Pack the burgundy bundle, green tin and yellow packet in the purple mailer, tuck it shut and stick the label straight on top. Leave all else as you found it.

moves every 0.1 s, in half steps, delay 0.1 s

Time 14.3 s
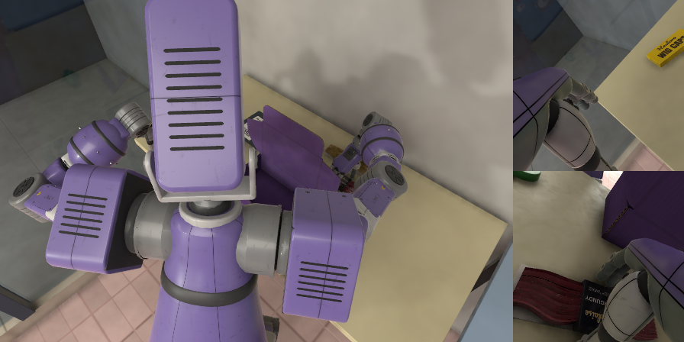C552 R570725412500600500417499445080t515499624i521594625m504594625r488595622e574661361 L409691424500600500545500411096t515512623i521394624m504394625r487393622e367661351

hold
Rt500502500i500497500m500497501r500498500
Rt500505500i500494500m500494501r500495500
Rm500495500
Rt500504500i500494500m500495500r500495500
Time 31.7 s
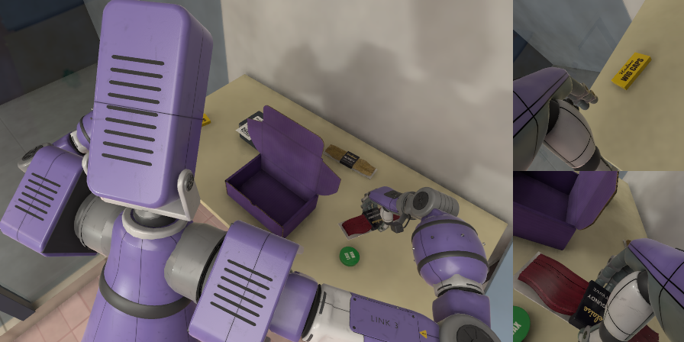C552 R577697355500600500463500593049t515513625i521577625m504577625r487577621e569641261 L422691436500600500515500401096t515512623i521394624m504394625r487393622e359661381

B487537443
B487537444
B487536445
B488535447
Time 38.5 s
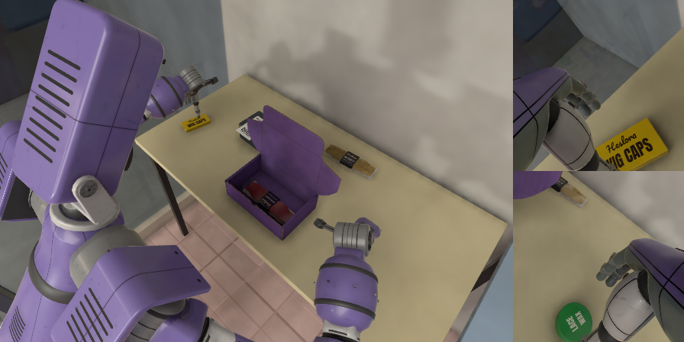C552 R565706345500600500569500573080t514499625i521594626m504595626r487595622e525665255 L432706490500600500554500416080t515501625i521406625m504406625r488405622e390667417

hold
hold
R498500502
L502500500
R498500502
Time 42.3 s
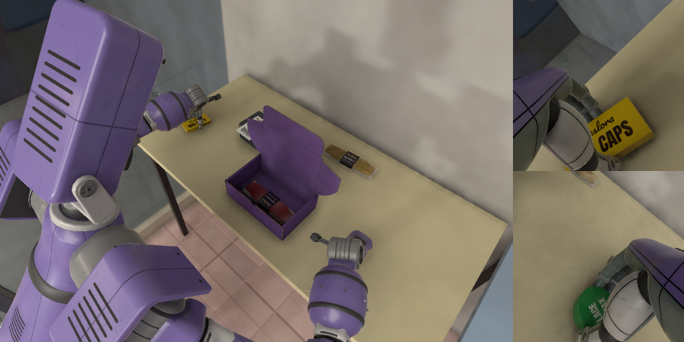C552 R564721345500600500569500572050t516511624i521575625m504576625r487570622e522670256 L433721490500600500554500416048t516488625i520424625m504424625r487425622e392671415

R473414521 L522418466500516500500
R452430539 L540442438500530500500
R434450554502500502500 L549468418500536500500
R427462559 L553480410498536500500
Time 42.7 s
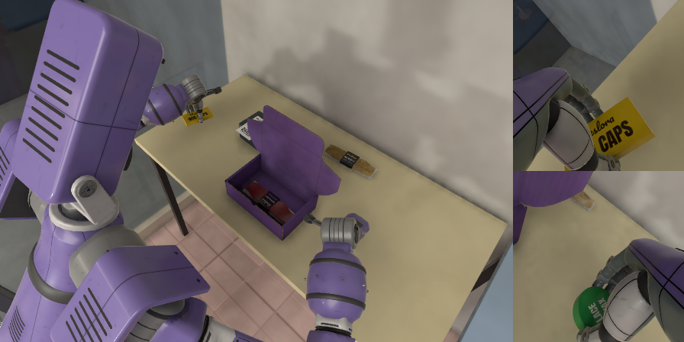C552 R555706352500600501569499572050t516511624i521575625m504576625r487569622e525668261 L440707478500600501539501408048t516488625i521424625m504424625r487425622e386670415

R425470562502500500500 L552488404498536500500t499472494
R423474562 L550488400498536500500e483510493
R422476564502498502500 L550486400498538500500e489506496
R422480564 L550482402498538500500e499506496
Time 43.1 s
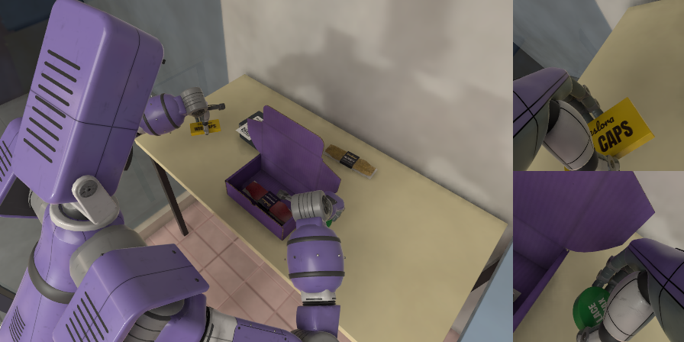C552 R542701364500600502569499572050t516511624i521575625m504576625r487569622e525672270 L449705461500600501517501401048t516488624i521424625m504424625r487425622e383673413

R420482565498500502500 L558482403498538500500e513510496
R422486564 L564482410500538500500e528510495
R422490566498500498500 L569482417500538500500e540510495
R426492564496500499500 L572484423498536500500e546508496
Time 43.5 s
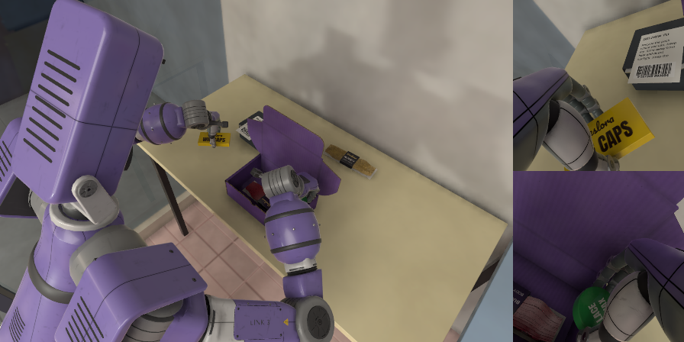C552 R523697379500600501569499572050t516511624i521575625m504576625r487569622e521675291 L464700439500600502486502401048t516488624i521424625m504424625r487425622e387675412

R454496538 L545492454498522500500
hold
L502500498
hold
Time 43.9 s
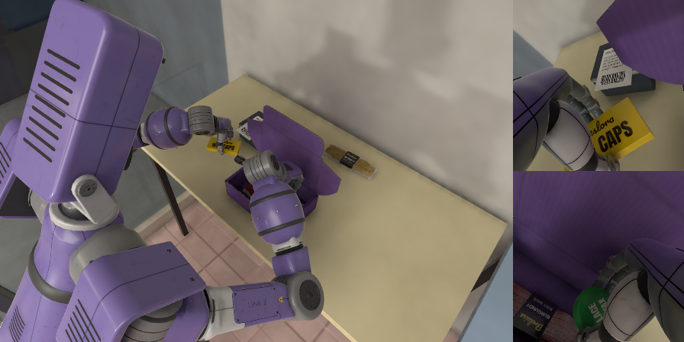C552 R517696384500600499569501572050t516511624i521575625m504576625r487569622e519675299 L469699433500600501476501403048t515488624i521424625m504424625r487425622e391675412

Lt499472495r501504499
hold
hold
R500500500 L498500502
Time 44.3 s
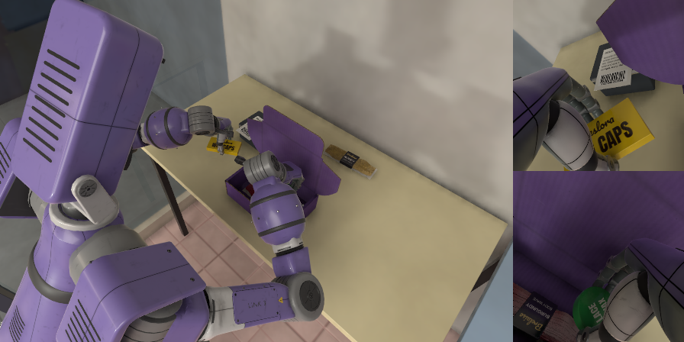C552 R517696384500600500569501572050t516511624i521575625m504576625r487569622e519676298 L469699433500600501476501403048t515488624i521425625m504424625r488424621e391675412

hold
hold
hold
R498538500
R498576500
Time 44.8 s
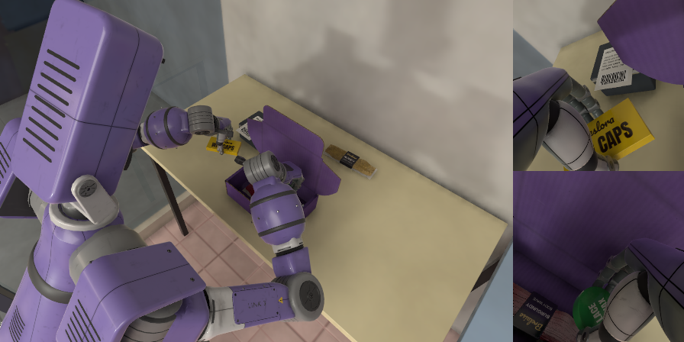C552 R517697384500600500569500572050t516511624i521575625m504576625r487569622e518677298 L469699433500600501476501403048t515488624i521425625m504424625r488424621e391675412

R498594500e485530474
R498582500
R498568500
R500546498t500521497i499489498m501491498
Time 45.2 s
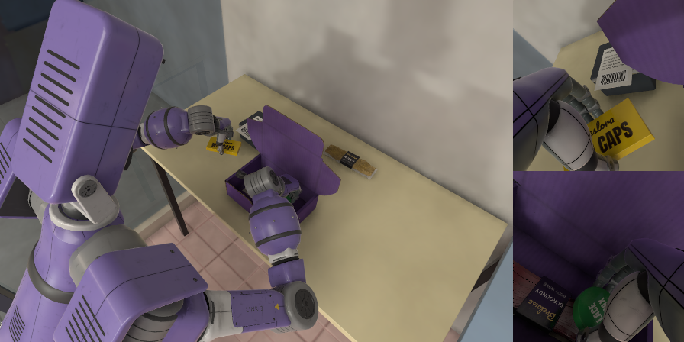C552 R516713384500600499569501572050t516511624i521575625m504576625r487569622e516681294 L469699433500600501476501403048t515488624i521425625m504424625r488424621e391675412

R500524498t500507500i500496500m500497500
Rt500499500i500501500m500501500r500501500
Rt500499500i500501500m500501500r500502500
Rt500499500i500502500m500502500r500503500
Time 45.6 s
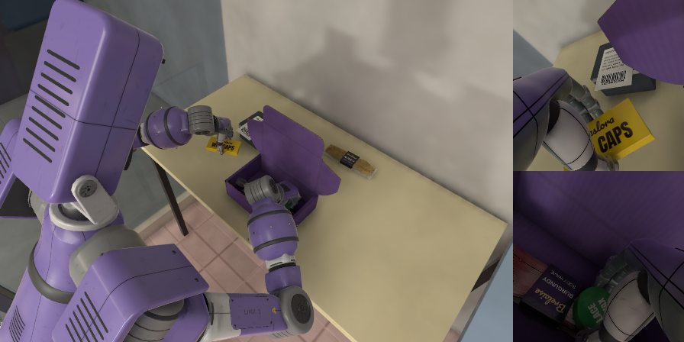C552 R516720384500600500569501572054t516509624i521577625m504578626r487570622e514683293 L469699433500600501476501403048t515488624i521425625m504424625r488424621e391675412

Rt500498500i500502500m500502500r500503500
Rt500496500i500507500m500507500r500507500
Rt500495500i500510500m500509500r500514500
Rt500498500r500515500
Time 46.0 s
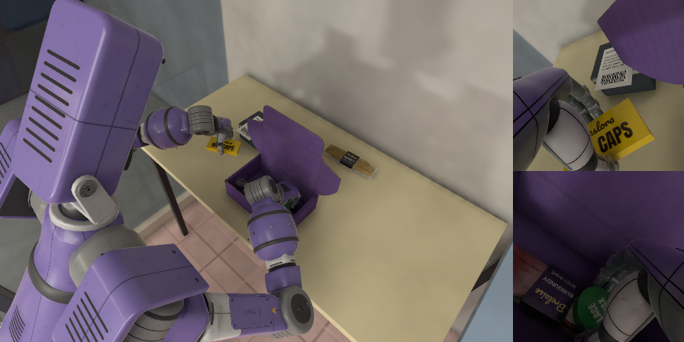C552 R516720384500600500569501572064t516505624i521584625m504584626r487578622e514683293 L469699433500600501476501403048t515488624i521425625m504424625r488424621e391675412

Rt499500500
R500492500t499501500
R500456502
R502416502t500501500 L505500495500502500500
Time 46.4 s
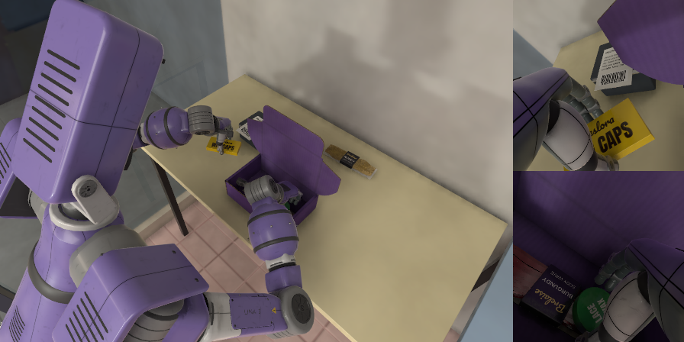C552 R516716384500600500569501572068t515505624i521587625m504587626r487588622e515682293 L469699433500600501476501403048t515488624i521425625m504424625r488424621e391675412

R502398500e526462522 L531498466500514500500
R505396493502500500500t500503500i500497500m500497500r500497500 L560496437500528500500t501472495m501507499r500503500
R524422476511500504500t500508500i500491500m500492500r500492500 L574494422500534500500
R544444460522500510500t500512500i500488500m500488500r500488500 L577494418500536500500
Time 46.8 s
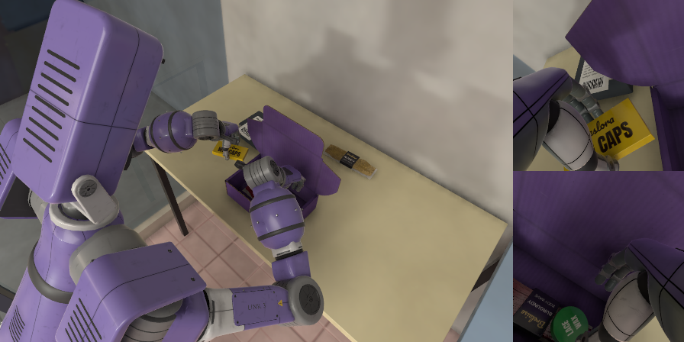C552 R518696382499600503569498572060t515508624i521584625m504584626r487585622e520676294 L479698422500600501461501408049t515488624i521425625m505424626r488424622e399677410

R559466451529502517500t500511500i500488500m500488500r500488500 L575494418498536500500e563502487
R564476448532504519500t500510500i500495500m500494500r500495500 L575494420498536500500e562498485
R562478438531504517500t500503500i500495500m500495500r500495500 L576494422500534500500e564496481
R560474427531504517500t500503500r500496500 L570500425500532500500e559500478
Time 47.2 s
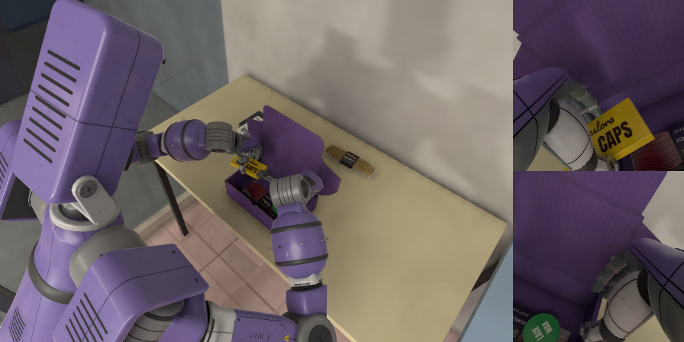C552 R529690374489597522571492570038t515520625i521573625m504573626r487575622e522676279 L493698407500600500441500419049t515488624i521425625m505424626r487424622e409677408

R565476428532504519500t500501500i500498500m500499500 L544534452500520498500e525512481
R571478441532506519500t501510498i499495499m500497499 L515570481
R580480472532506519500t500501500i500499500m500499500 L500588500
R585482501532506519500t499500500i500501500 L498586502500500500500
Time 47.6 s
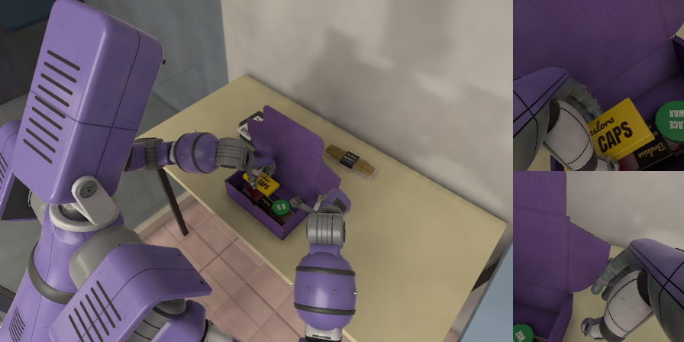C552 R543685361478587544574486565029t516526624i521568625m504570625r487571622e521671255 L501707399500600500431500427049t515488624i521425625m505424626r487424622e416680404

R580482527532508519500 L498566502
R568474539532508519500t500499500i500501500 L498546500t502479497i500511498m500506499
R544460531530508519500 L498522500t500493500i500504500m500502500r500501500
R525446518530510519500 Lt500501500i500499500m500499500r500499500
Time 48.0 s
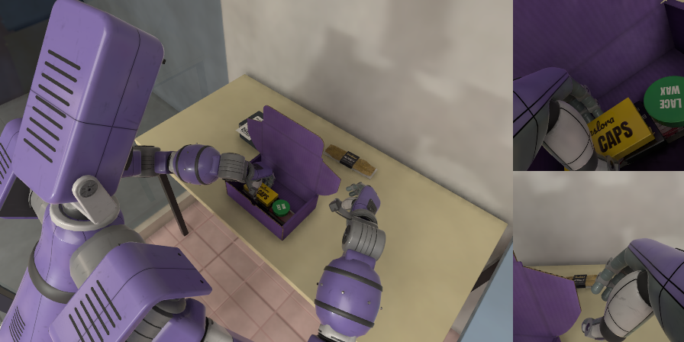C552 R559677368468568566580483557032t515523624i521570625m504570626r487571622e521673259 L501719399500600500431500427050t515489625i521424625m505424626r488424622e412685400

R522448508530510519500 L500500500t499501500i500499500r500498500
R527458505528508520500 Lt500501500i500498500m500498500r500498500
R521476504518506511500 Lt500501500i500498500m500497500r500497500
L500494502t500504500i500493500m500493500r500493500
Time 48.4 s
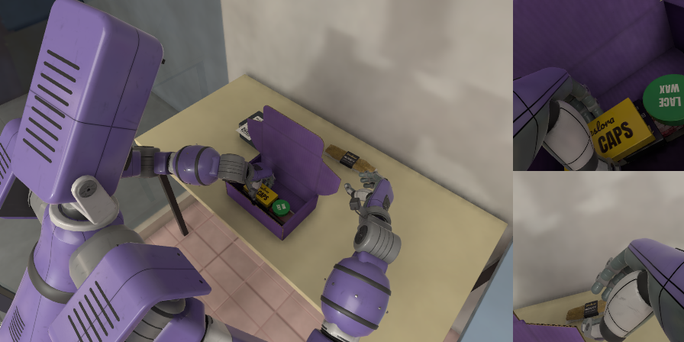C552 R563668370465551579586483549032t515523624i521570625m504570626r487571622e521675261 L501720399500600500431500427055t515491625i521422626m505421626r487421622e412685400

L500454500t500506500i500490500m500490500r500490500
L500412500t500503500e520468521
R500500500 L502392498e529460525
R500500500 L500390500500500500500t500497500i500503500m499504500r500503500e532460521
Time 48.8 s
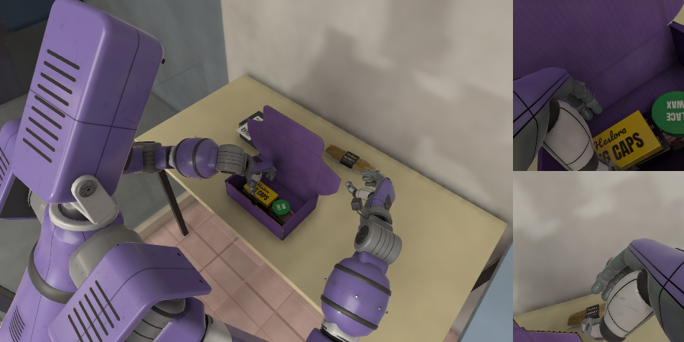C552 R563668370465550579586483549032t515523624i521570625m504570626r487571622e520675261 L501704399501600501432501427068t515496625i521412626m505412626r487412622e415680404

L499390494509500492500t500492500i500509500m499510500r500509500e527464518
L498390490517500483500t500489500i500511500m500512500r500511500e521466517
L496390487525500477500t500489500i500511500m500511500r500511500
R500500500500500502500 L498396488526500475500t500490500i500505500r500505500
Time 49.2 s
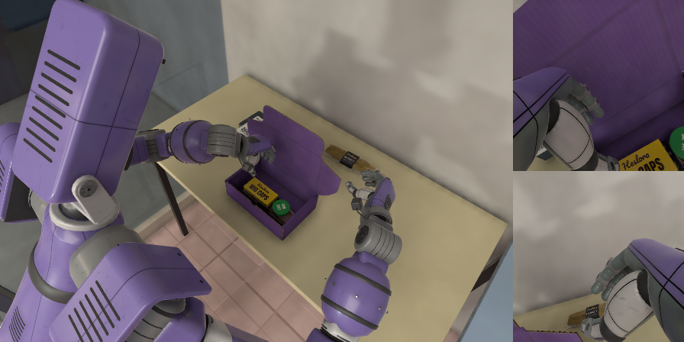C552 R563668370465550579586483549032t515523624i521570625m504570626r487571622e521675261 L501681398511599512432516428046t515485625i521424626m504424626r487423622e420673407

L509400492528500475500t500497500i500504500r500504500
L518402499528500475500t500497500
L534408510525500477500t500497499i500504499m500502499e530454509
L550412522521500480500t500498500i500501500m500500499e532450509
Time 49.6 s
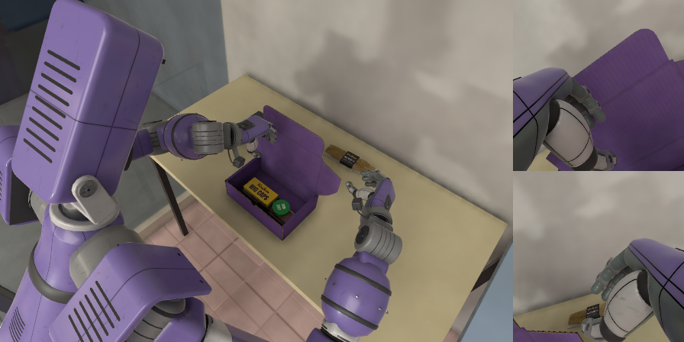C552 R563668370465550579586483549032t515523624i521570625m504570626r487571622e521675261 L504662398527592528437539433038t515480625i521428626m504428626r487427622e424667408

L564420530519500482500e533454504
L564430531519500482500i500499500e529462501
L540458519512502488500
L514484508
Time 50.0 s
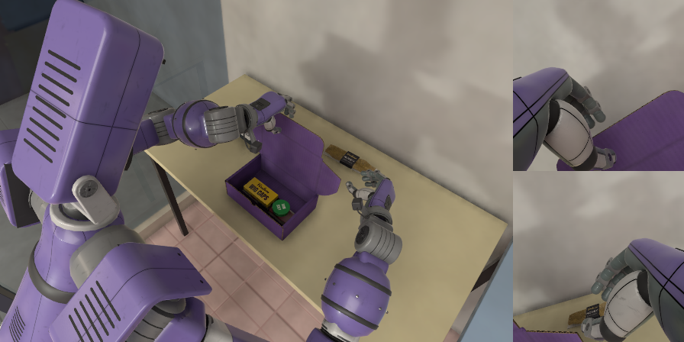C552 R563668370465550579586483549032t515523624i521570625m504570626r487571622e521675261 L517646404538583541443556440036t515479625i521428625m504428625r487427622e432657409

hold
hold
L510524510502500498500
L518546519
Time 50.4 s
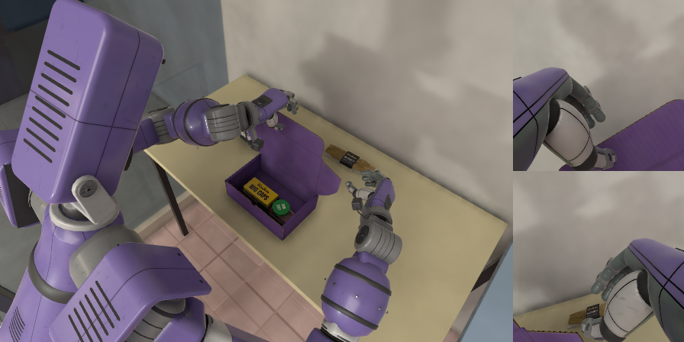C552 R563668370465550579586483549032t515523624i521570625m504570626r487571622e521675261 L518645404539582541443557440036t515479625i521428625m504428625r487427622e432657409

L518546519502500500500
L515530514
L507514507
hold
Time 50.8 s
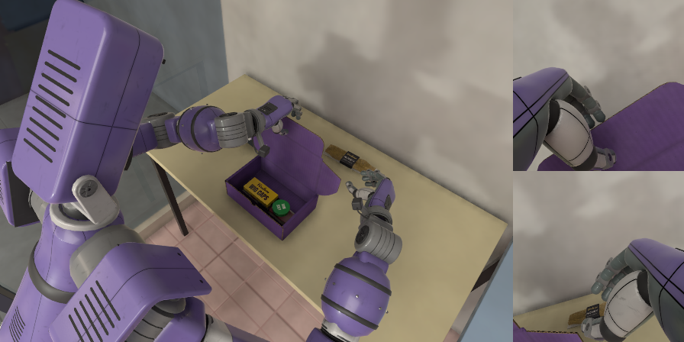C552 R563668370465550579586483549032t515523624i521570625m504570626r487571622e521675261 L521654408539582542443557441036t515479625i521428625m504428625r487427622e429661409

L500502500
Lt500496499i500502500m500502500r500504500
Lt500494499i500504500m500504500r500506500
Lt500495500i500504500m500504500r500506500
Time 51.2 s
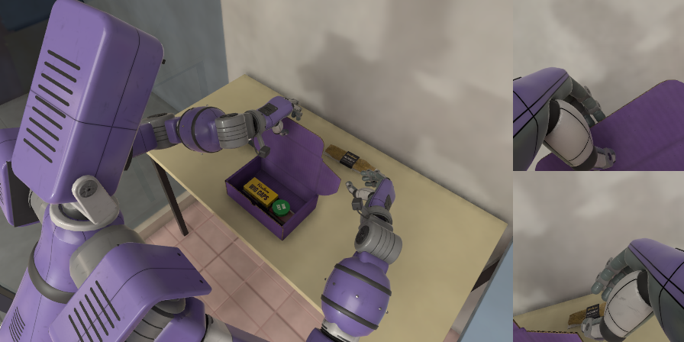C552 R563668370465550579586483549032t515523624i521570625m504570626r487571622e521675261 L521654408540582542443558441031t515476624i521430625m504430625r487431622e429661409

Lt500497500i500504500m500504500r500506500
Lt500497500i500504500m500504500r500506500
Lt500497500i500504500m500504500r500506500
Lt500497500i500504500m500504500r500506499
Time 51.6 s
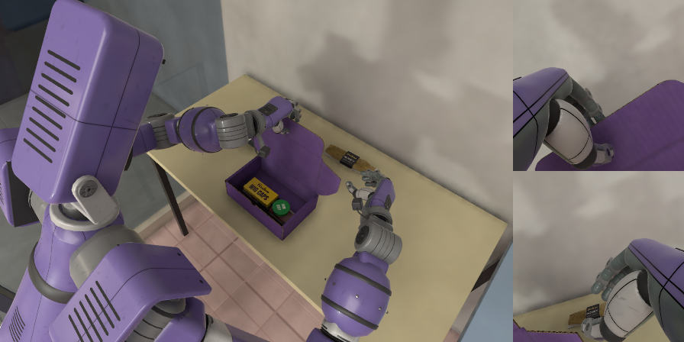C552 R563668370465550579586483549032t515523624i521570625m504570626r487571622e521675261 L521654408540582542443558441023t515472624i521435625m504434625r487437622e429661409

Lt500497500i500504500m500504500r500506499
Lt500496500i500504500m500504500r500506500
Li500505500m500505500r500505500
Lt500496500i500505500m500505500r500505500
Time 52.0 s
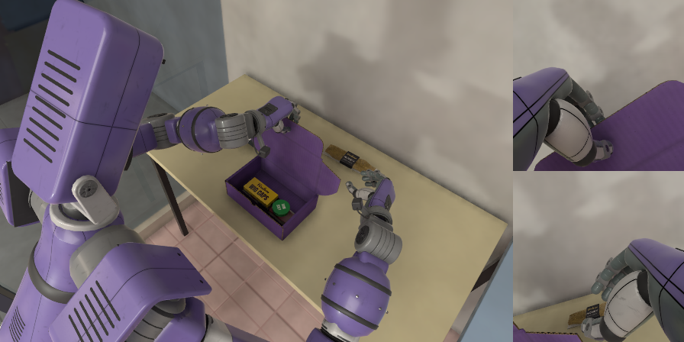C552 R563668370465550579586483549032t515523624i521570625m504570626r487571622e521675261 L521654408540582542443558441013t515468624i521440625m504439625r487445622e429661409

Lt500496500i500505500m500505500
Lt500501500i500505500m500505500r500500499
Li500505500m500505500
Lt500499500m500502500r500502499
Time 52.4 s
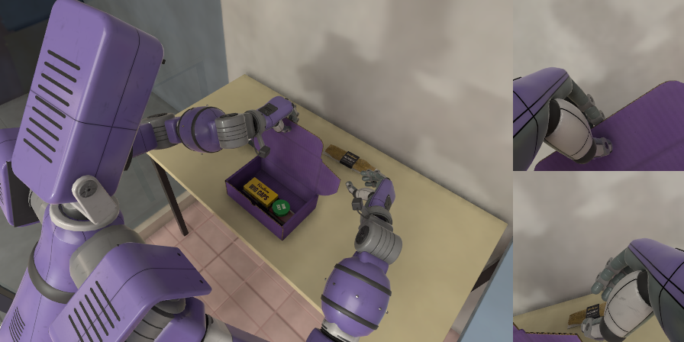C552 R563668370465550579586483549032t515523624i521570625m504570626r487571622e521675261 L521654408540582542443557441006t515467624i521446626m504447625r487446621e429661409

Lt501488497i499504498m500501499r501501500
Lt502479493i499509495m501503497r501502499
Lt503473489i499512494m501505497r501504498
L500498500502500498500t502476490
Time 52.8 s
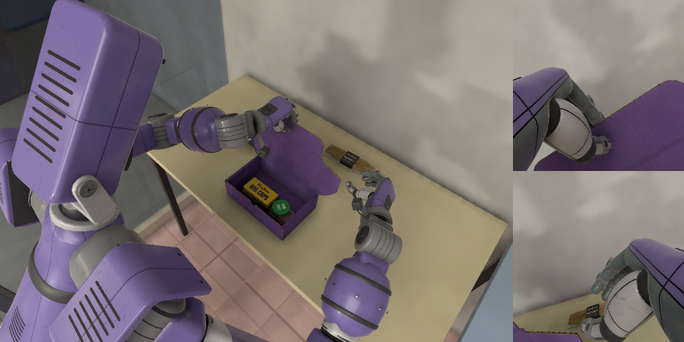C552 R563668370465550579586483549032t515523624i521570625m504570626r487571622e521675261 L521654408539582542443557441000t515463624i521448624m505448624r488446621e429661409

L493500495512498488500
L488504488523498478500i499512495m500505497
L485508482526500475500e470524503
L485510482528500475500e470522503
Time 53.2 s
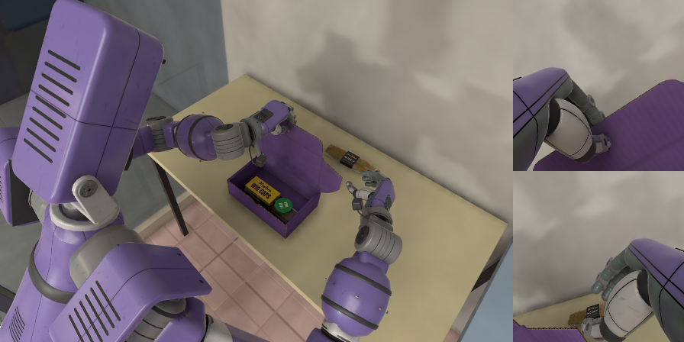C552 R563668370465550579586483549032t515523624i521570625m504570626r487571622e521675261 L519654406549571551452571449000t515463624i522448625m504448624r488446621e425665409

L482512481528500473500
L480516479528500473500
L480520479528500475500
L480530479530500474500
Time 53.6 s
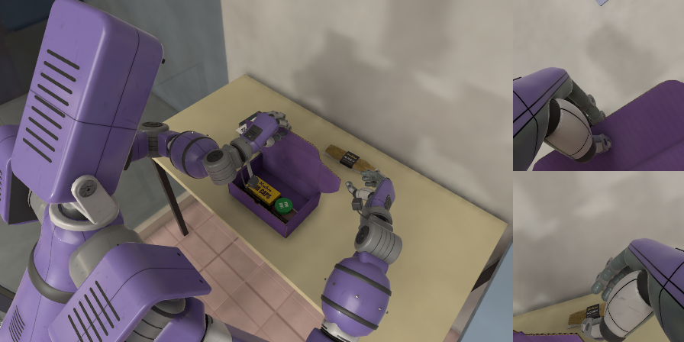C552 R563668370465550579586483549032t515523624i521570625m504570626r487571622e520675261 L516656403559552562464585462001t515463624i522447625m504447624r488446621e421670409

L480542479528500475500e474534488
L480556481526500475500e475532486
L488564488523498480500t502481492m500507497r501506497e481532483
L495570495519498482500i497515493e488530480
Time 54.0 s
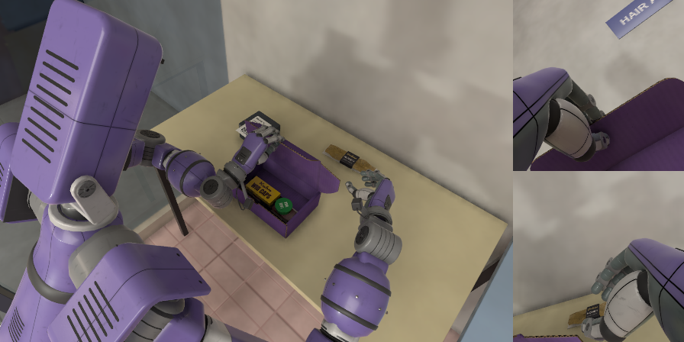C552 R563667370465550579586483549032t515523624i521570625m504570626r487571622e520675261 L512663398567524570483597482000t516459622i522447625m504446624r488446621e414678405

L503572506517500483500e497526480
L508568511517500483500t502487495i499511495m500506497r500504499e503522481
L506546509510498490500t501494498i502504499m500502499r500501500
Lt501498499i503499501m501500500r500498501
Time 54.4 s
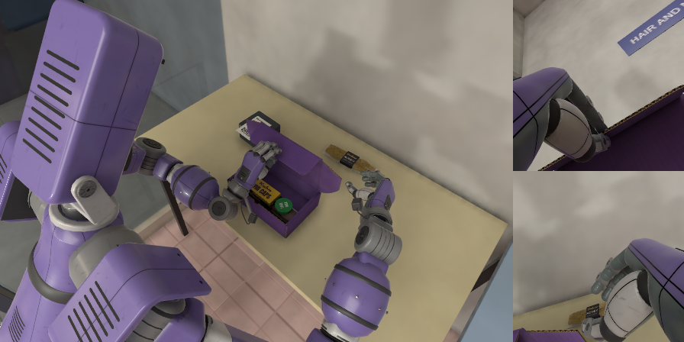C552 R563668370465550579586483549032t515523624i521570625m504570626r487571622e521675261 L512674398569507572495600495001t515462624i520447625m503445624r488447621e415682402

L503512506498500502500t500499499i501498500m501500500r500497500
L503508506t500499499i501499499m500500499r500497500
Lt500501499i501499499m500499499r500497500
Lt500505500i501495499m500495499r500494500
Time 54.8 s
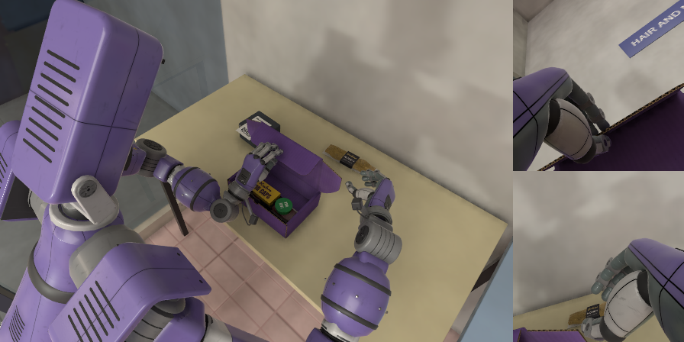C552 R563668370465550579586483549032t515523624i521570625m504570626r487571622e521675261 L512675398569507572495600495005t515462623i522442625m504442625r488443621e414682402

Lt500511501i500489500m500490500r500489500
Li499489500m500490500r500492500
Lt500506501i499492499m500493500r500492500
L496502499496500501500i498497499m500497500
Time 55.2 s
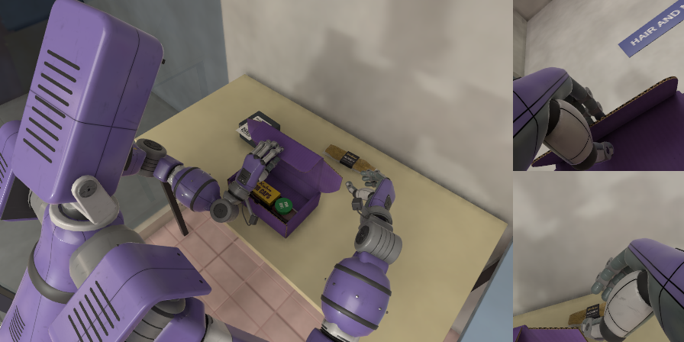C552 R563668370465550579586483549032t515523624i521570625m504570626r487571622e521675261 L512675398569507572495600495028t515472624i522429625m504429625r487431622e414682402

L470496477488504502500
L440492460476508502500t500503501i499498500m500498500r500497499
L428492482470512501500i500500501e436500519
L431492524468514502500t500503500i501502500m500500499e423480536
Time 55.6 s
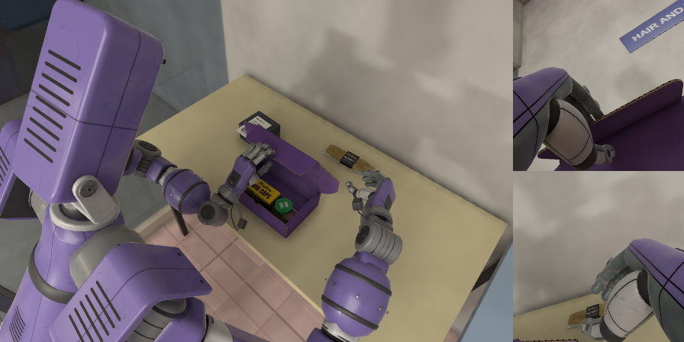C552 R563668370465550579586483549032t515523624i521570625m504570626r487571622e521675261 L502674393573518566493598481034t515476625i520427625m504426625r487426621e406684403

L436492554466514502500i501503501r500501500e412464544
L436492564464514502500i500502500m500503499r500502500e404454543
L439492567465514500500m500503500r500503500e401442539
L441492569467514500500m500503500r500503500e400434532
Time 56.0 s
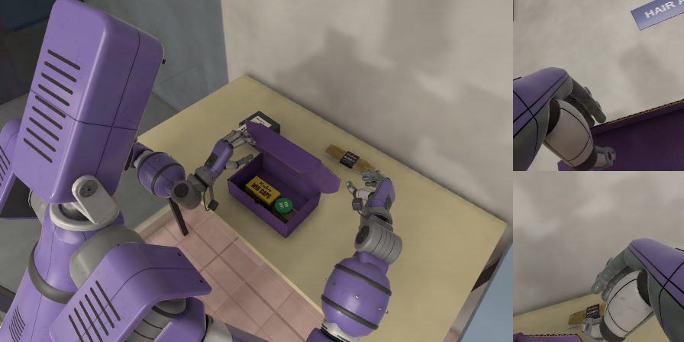C552 R563668370465550579586483549032t515523624i521570625m504570626r487571622e521675261 L489673405579534551488590458034t515477624i521430625m504426625r488427621e386674413

L443492571466514502500m500504500r500502501e399426524
L449492570466514502500e403422515
L458492564466514502500m500500501e416424506
L466492563466514502500e427426500
